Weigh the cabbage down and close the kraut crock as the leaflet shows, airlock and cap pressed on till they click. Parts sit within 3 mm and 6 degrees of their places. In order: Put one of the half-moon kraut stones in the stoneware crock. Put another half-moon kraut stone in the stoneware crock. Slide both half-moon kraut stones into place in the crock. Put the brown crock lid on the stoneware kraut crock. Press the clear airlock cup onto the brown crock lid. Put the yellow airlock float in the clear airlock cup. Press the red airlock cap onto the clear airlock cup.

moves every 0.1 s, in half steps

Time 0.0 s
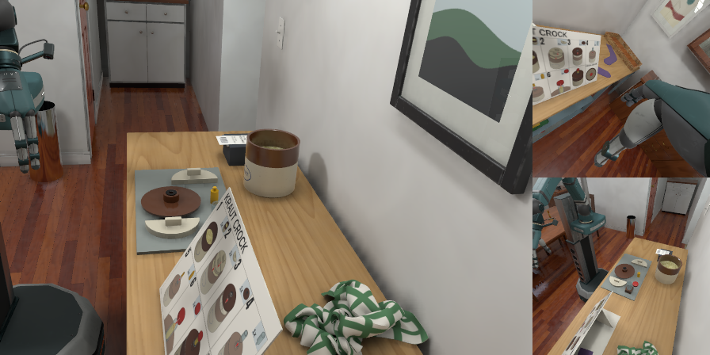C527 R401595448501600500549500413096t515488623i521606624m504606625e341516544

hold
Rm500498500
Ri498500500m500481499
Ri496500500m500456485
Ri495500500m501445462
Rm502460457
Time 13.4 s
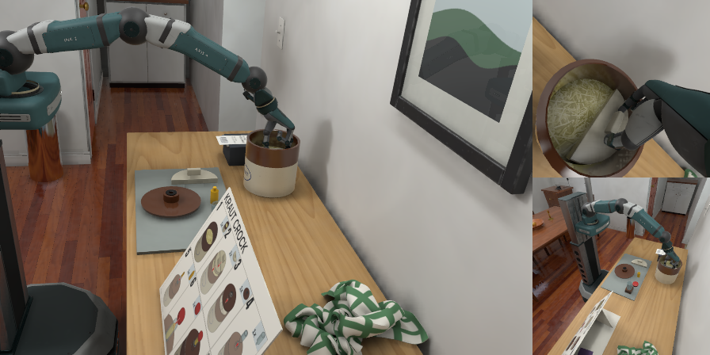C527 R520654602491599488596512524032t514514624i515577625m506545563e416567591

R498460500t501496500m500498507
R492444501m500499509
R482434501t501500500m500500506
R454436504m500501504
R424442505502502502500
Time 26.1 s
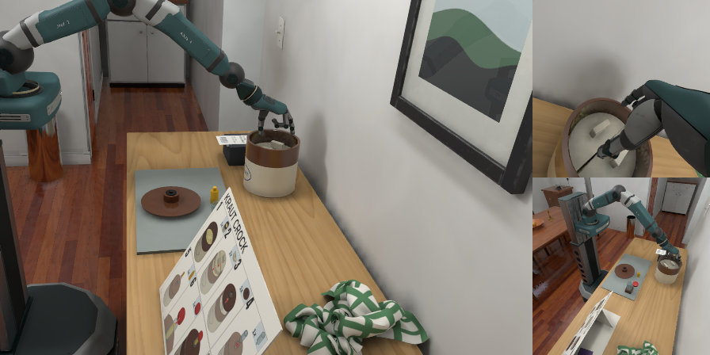C527 R519643612517597515598483494058t515497625i515596626m506544574e408549593

R495502497473474497500
R493504497473474497500
R494504499475474494500
R496504499475474494500
R498504498475476496500
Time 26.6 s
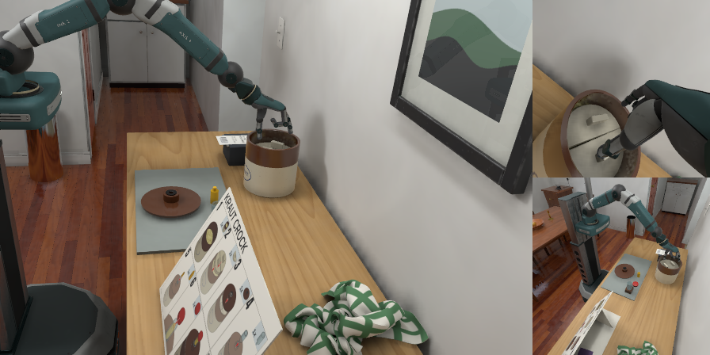C527 R518644611520598495596481522058t515497625i515596626m506544574e408548594

R496506499473476497500
R496508499473474495500
R496508501473474495500
R496510501473476497500
R496510501475476496500
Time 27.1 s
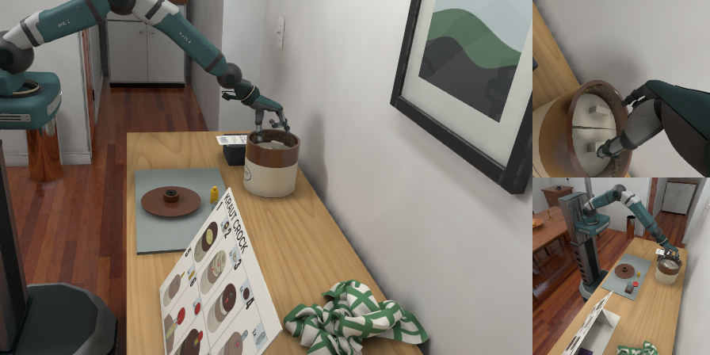C527 R517646610527593477587486548058t515497625i515596626m506544574e408549595

R496510501475474494500
R496512501473474495500
R496512501475476494500
R498512500477478494500
R498510500481482497500
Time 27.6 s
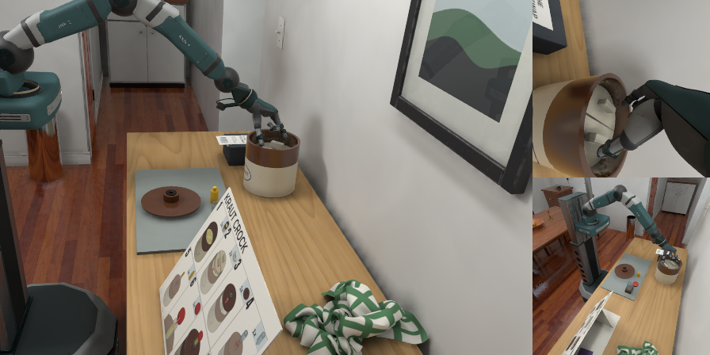C527 R517648609539584463573496568058t515497625i515596626m506544574e408550596

R498508500486488498500
R500504500491492497500
R500502500498498498500
hold
hold
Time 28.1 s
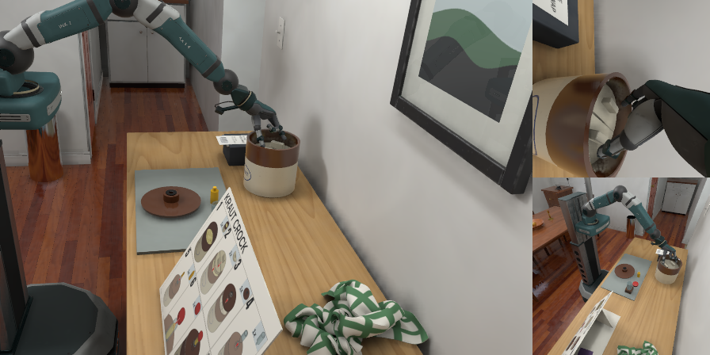C527 R517649609542581460569500573058t515497625i515596626m506544574e408550596

R500508500503502504500t500499500i500502500
R500516500505504505500
R500520500505504505500
R500520500t500504500i500496500
R500518500
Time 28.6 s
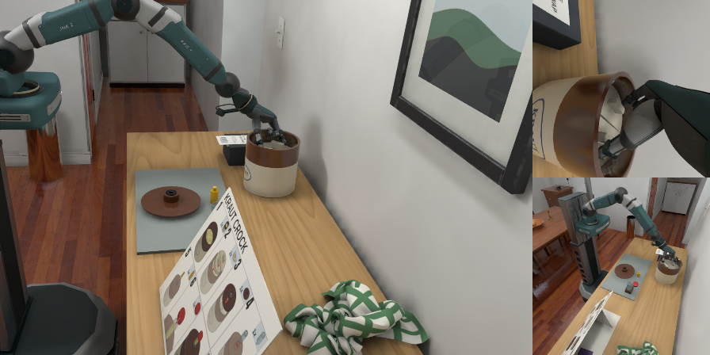C527 R517653610539584461571500571059t515497625i515597626m506544574e410553596

R500516500i500496500
R500512500t500498500i500496500
Rt501500500i500501500
Rt500505501i500497501m500500499
Rt501510501i501495501m500500497
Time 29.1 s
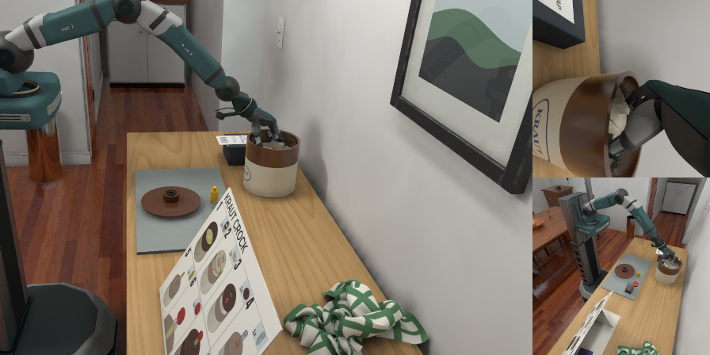C527 R517656610539584461571500571056t515497624i515594626m506544574e410554596

Rt501508501i501494501
Rt500505500i500494500m500500497
Rt500504500m500500497
R500498500505504503500m500500497
R502498498510510508500m500500497
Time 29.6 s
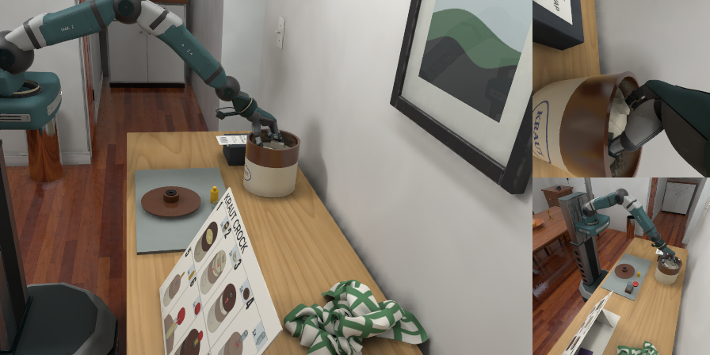C527 R517656610536585462572500569052t514501625i515592626m506544568e410554596

R504496497512516512500t501504501m500500497
R504496497515518514500t501506500i500493500m500500497
R504498497517520513500m500501498
R503498495517522513500m500501498
R503496495516522511500t501506501
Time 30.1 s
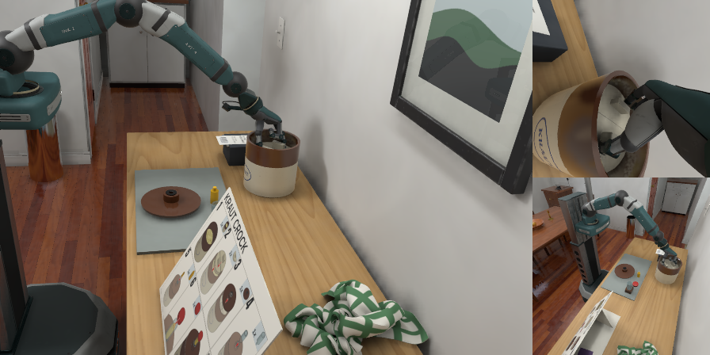C527 R517656610520593470583500556052t515501624i515591625m506545564e411557596

R504498497516522511500i500494501
R504498497518522509500
R503498495518524509500
R503498495518524509500t501505500
R503498495517524507500i500493500
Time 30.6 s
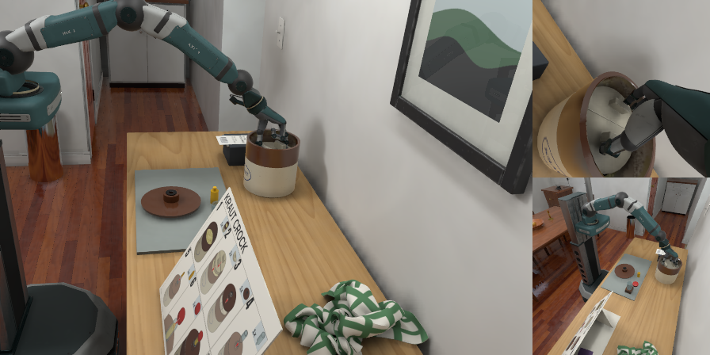C527 R517655610507598483593500537052t514501625i515592626m506545564e412559595

R501498496517524505500
R501498494517524505500
R501498494517524505500t502506501
R501498496517524505500
R501500496517524503500
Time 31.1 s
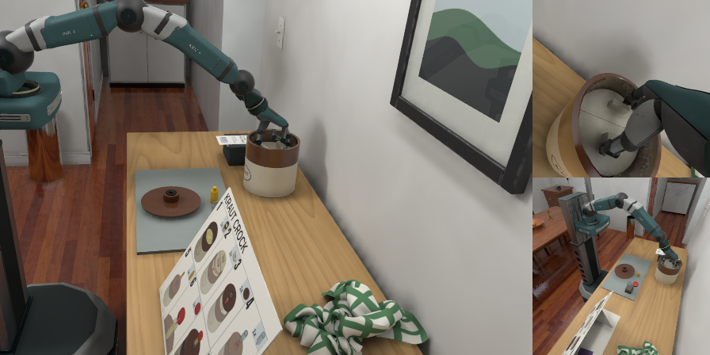C527 R517655610500600497599500516052t514501625i515591625m506545564e413559594

R501500496517524503500
R501500494516524501500
R501500494516524501500
R499500494514520500500i499495501
R499500496510514500500
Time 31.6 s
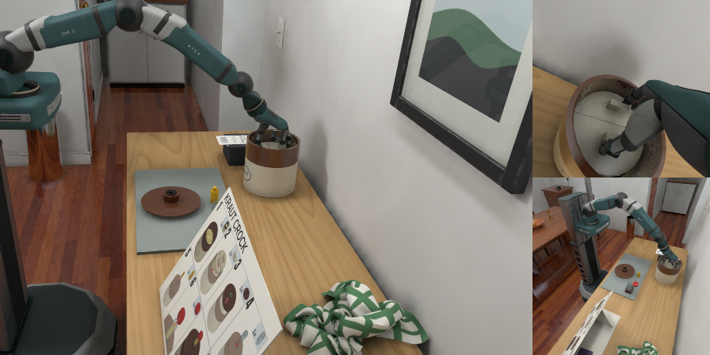C527 R517655610501599511600500496052t514501625i515591626m506545564e413559593

R500500498506508501500
R500500498i500494500
hold
Rt503506500
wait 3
R499498496
hold
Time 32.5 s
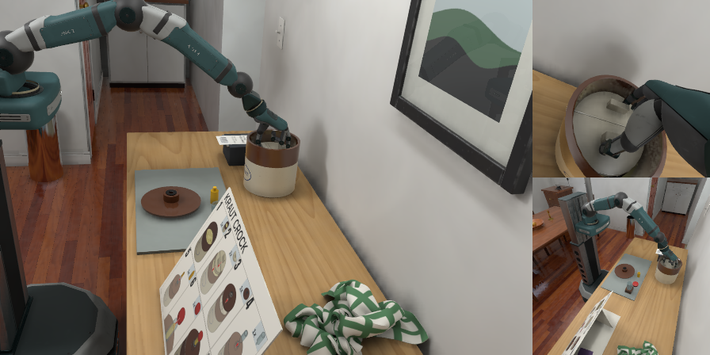C527 R517655610501599513600500494052t515501624i515591625m506545564e413559593

Rt502506501
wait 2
R500500498502502500500
R500500498502504500500
R499500496504504499500
R499500496504506499500
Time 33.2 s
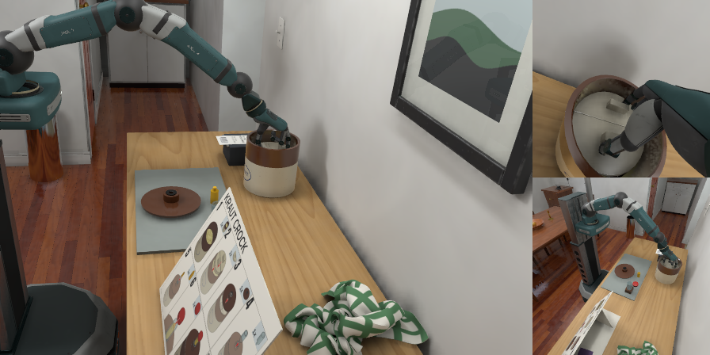C527 R517655610501599514600500492052t515501625i516591625m506545564e412558593

R499500496504506499500i499494501
R499500496504506499500
R501498496504506499500t502504500i499495500
Rt501501500i500498500
Rt500499500i500501500
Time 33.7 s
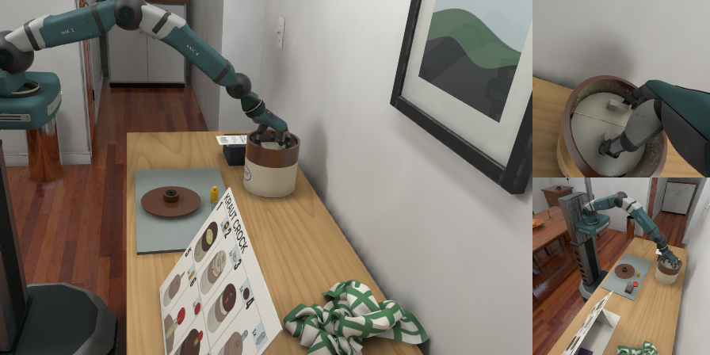C527 R517655609502598517599500488053t515500624i515591626m506545564e412558592

Rt500497500i500504500
R500494498t500496500i500505500
R500478498
R500462498t500499500i500503500m500499504
R498454500i500501500m500500506
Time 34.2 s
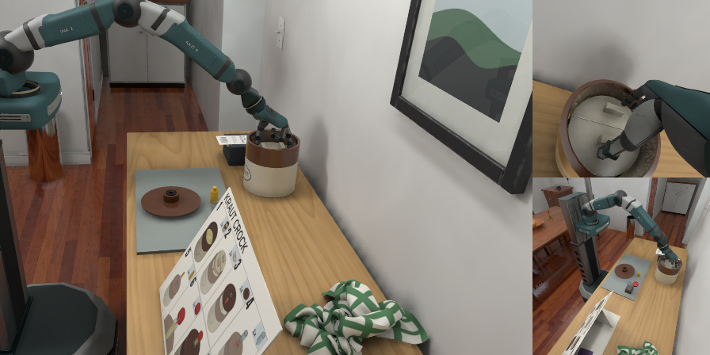C527 R517651609503598517599499487060t515496624i515597626m506544565e411555592

R498458500m500500506
R500472500m500500505
Rm500499504
Rm500499503
hold
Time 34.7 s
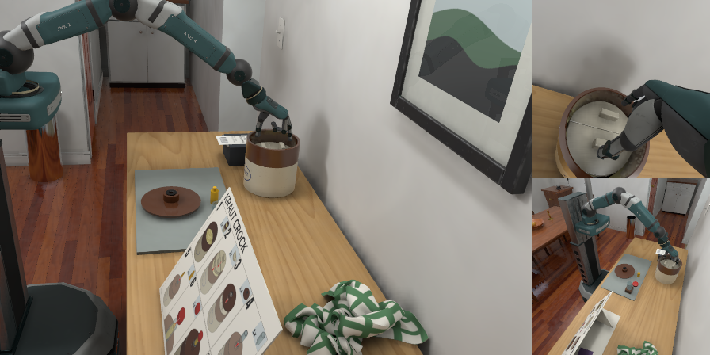C527 R517645609503598517599500487059t515496624i515597626m506543574e410552592

hold
hold
R500500502
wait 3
R486480492502504500500t500512500i500489500
R470462481504508499500t500513500
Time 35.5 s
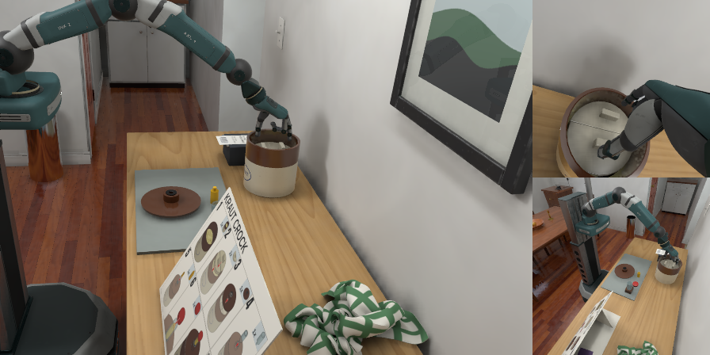C527 R516644609503598518599500486055t515499624i515594626m506543574e409550592

R443458465508512497500t500512500i500490500
R420468451510518496500t500502500i500499500
R407478443511522494500t500506500i500494500m500500498
R402488440513526494500t500501500i500500499m500500501
R400500440515528493500t500505500i500496500m500500499
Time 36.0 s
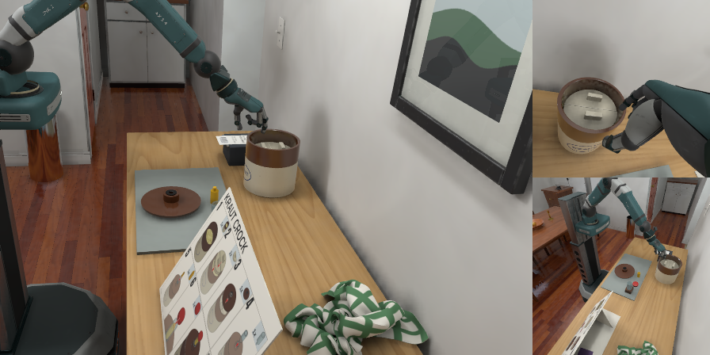C527 R496636597512596526595496470037t515511624i515583626m506543573e395530586

R400508440517530493500t500499500i500501500m500500501
R400514440517530493500
R402520440517530491500
R404530440519532491500
R405538442519532491500
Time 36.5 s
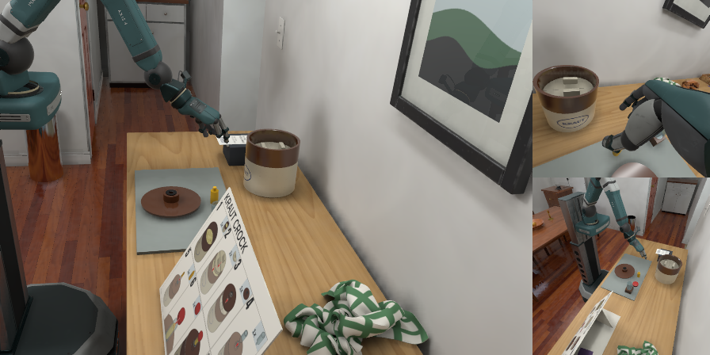C527 R471640582529589535582495444038t515510624i515584626m506543574e384521580

R407546443516532489500i500499500
R411556446516530489500
R420568451516530489500
R429580456514528489500
R443590463513522492500
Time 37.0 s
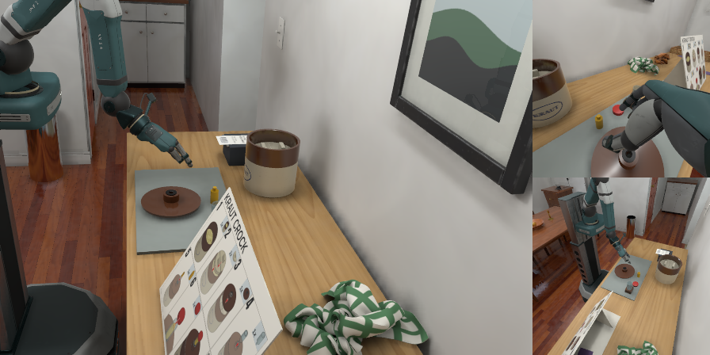C527 R449655569548579538564498423038t515510624i515583626m506543574e392529572

R457592473511518492500
R475578484507512495500
R488558492503506495500
R495532497502504498500
hold
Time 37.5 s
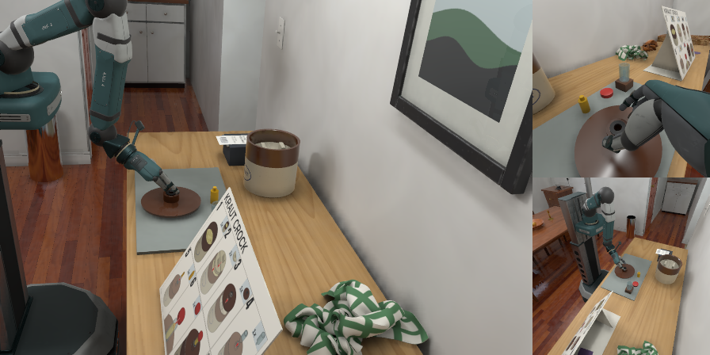C527 R443673565555574537556500417038t515510624i515583626m506543574e406548566

R500500498
hold
R500502500
R500514500
R500524500
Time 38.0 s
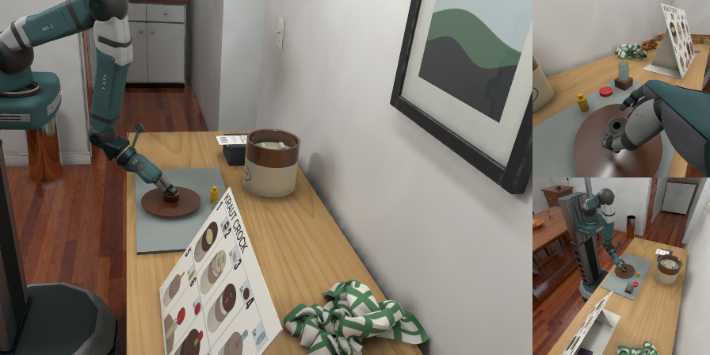C527 R443675565556574537556500417038t515510624i515583626m506543574e406549565

R500526500
R500524500t500504500i500495500
R500520500
R500516500t500504500i500495500
R500510500t500504500i500495500
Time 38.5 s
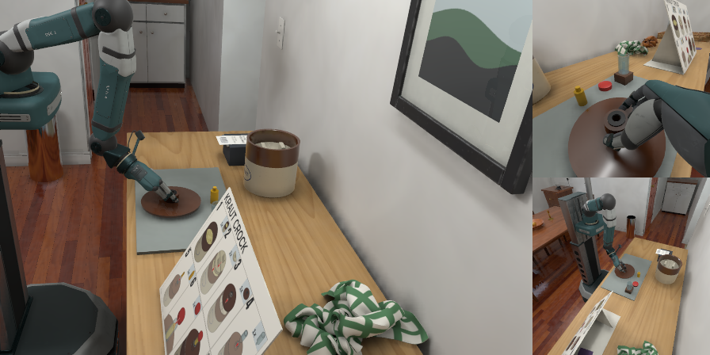C527 R443680565556574537556500417031t515514624i515578626m506543574e409556565

R500504500t500504500i500495500
Rt500504500i500495500
Rt500504500i500499500
Rt500504500
Rt500505500
Rt500505499i500493499
Rt501515497i502482496m500500498
Rt502525493i503472492m500500497
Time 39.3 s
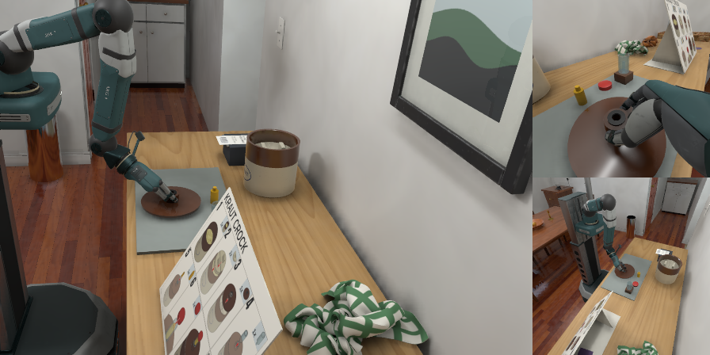C527 R443680565556574537556500417022t515521624i515573625m506543573e409556564

Rt503528492i504471491m500500497
R500496500t503529492i504470491m500500497
R500478500m500500497
R500456500m500500497
R500432500t504529491i504471490m500500497
R502414502500500500500
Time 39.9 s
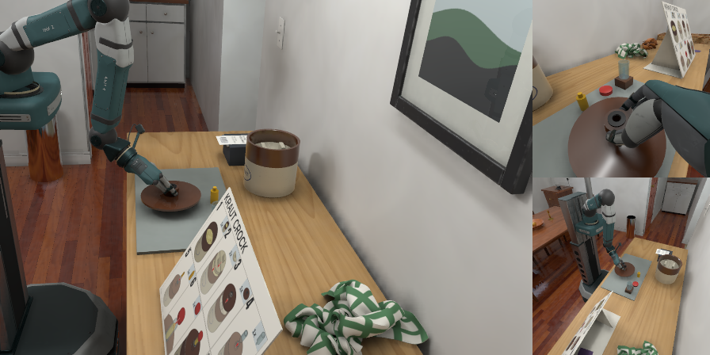C527 R443673565555574537556500417022t514521624i515572626m506543567e406548566

R511400506500498500500m500500497
R519394513500496500500
R530394519500492500500
R543398525500490498500t505529491m500501498
R555408533500490498500
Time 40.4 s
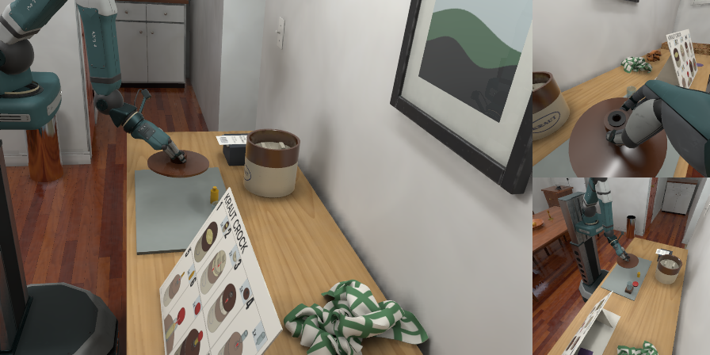C527 R450647569554575540559500420022t514521624i514572625m506544564e386523573

R564418540500488500500
R573428546500486500500
R580438549500486500500
R584450550500488500500
R589458554502488498500
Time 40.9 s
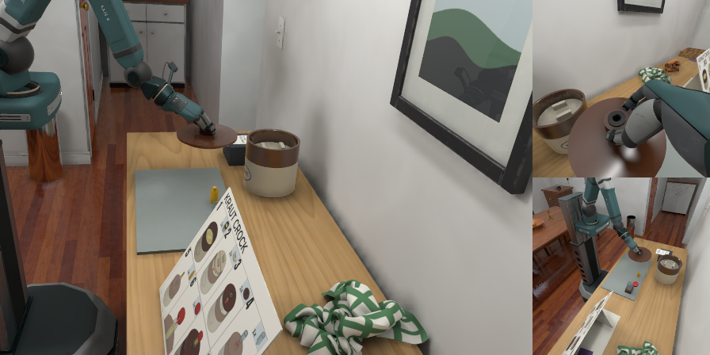C527 R470630580548575545568500427022t514521624i514572625m506544563e378517580

R591470555502488498500
R593478557500488498500
R593488557500488500500
R591496555500490500500
R591506555500490498500
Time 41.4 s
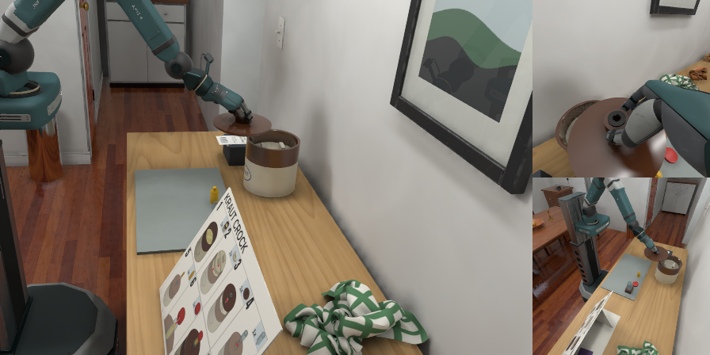C527 R494626596543575551576501435022t514521624i514572625m506544563e388524585

R591514553500492498500
R586528552502492498500
R577536545502494498500
R554540529
R529536513500498498500
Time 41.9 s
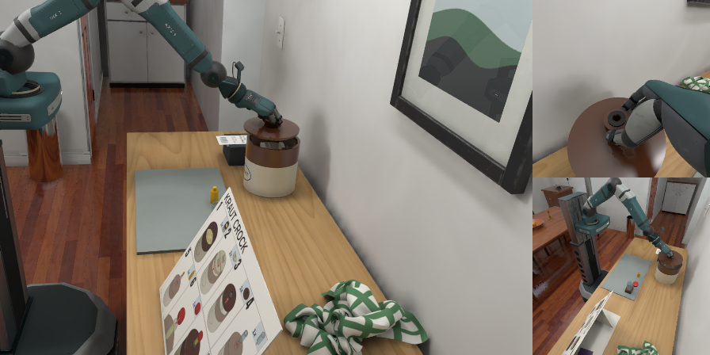C527 R515634608540575553580501440022t514521624i514572625m506544563e402540590

R509522505
hold
hold
hold
hold
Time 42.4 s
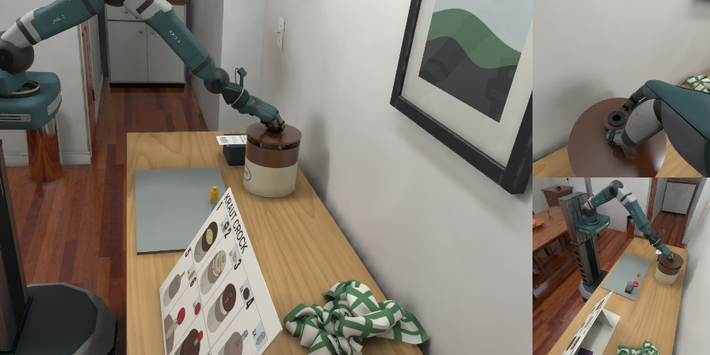C527 R517637609540575553580500440022t514521624i514572625m506544563e404543590

hold
R498494498
hold
hold
hold
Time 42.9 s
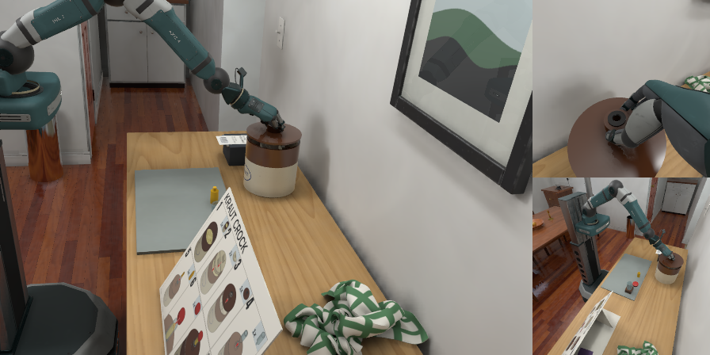C527 R517637609540575553580500440022t514521624i514572625m506544563e404543590

R498502500
R498510500
R498514500
R500512500
R498510500
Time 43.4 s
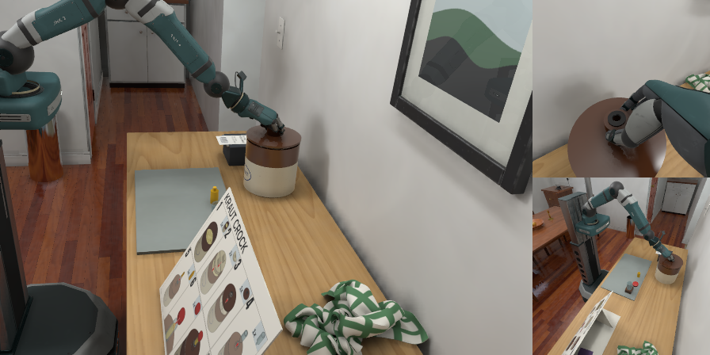C527 R517641609540575553580500440022t514521624i514572625m506544563e406545590

R498506500
R498500500
hold
R498496498
hold
R498500500t502522494i504478494
R498498500t500508499i501492499
Rt500499500i500501500
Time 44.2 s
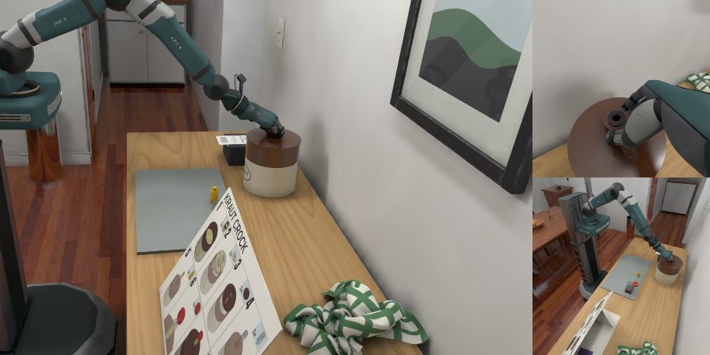C527 R517642609540574554580500440023t514520624i515572626m506544563e406546590

Rt500497500i499503500
Rt500496500i500505500
Rt501489499i501512499m500499505
Rt501491500i501509500m500500506
Rt501495500i501505500m500500506
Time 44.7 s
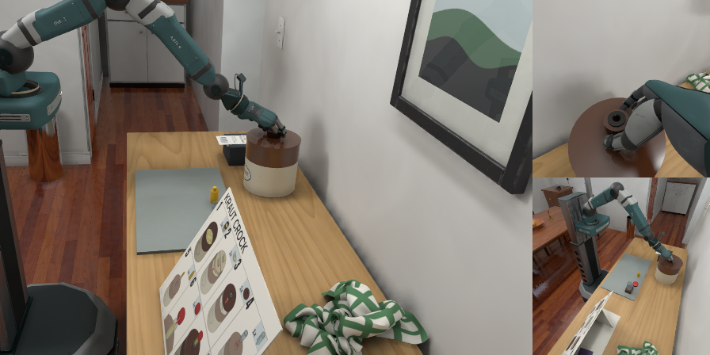C527 R517642609540574554580500440038t515510624i515584625m506544567e406545590

R500500500m500500506
Rt500501500i500499500m500500505
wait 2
Rm500500501
hold
R500496500
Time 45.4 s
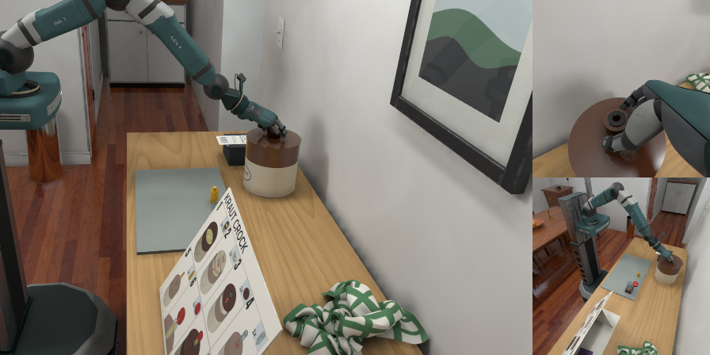C527 R517642609540574554580500440039t515510624i515584626m506544574e406545590

R500480500
R497462496
R488460476500504500500t501507500i501493500m500500499
R475468450500508500500t500503500i500497500m499500500
R465484425500512500500t501511499i501490499m500500499
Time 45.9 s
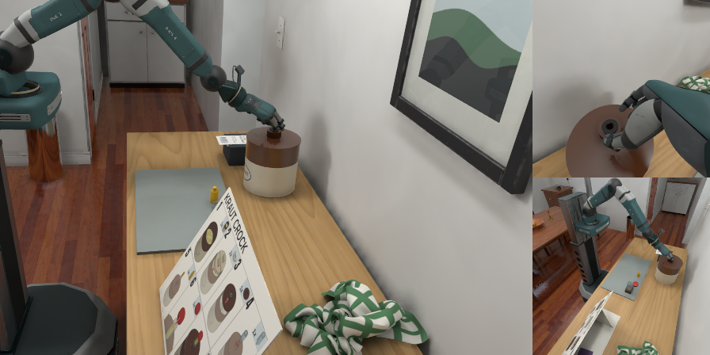C527 R514634604542574552578500438033t515514624i515579626m506544574e402539588

R458500410500514500500t500499500i500501500m500500501
R456510402500516500500
R456514402500516500500
R455520402500516500500
R455524402500516500500
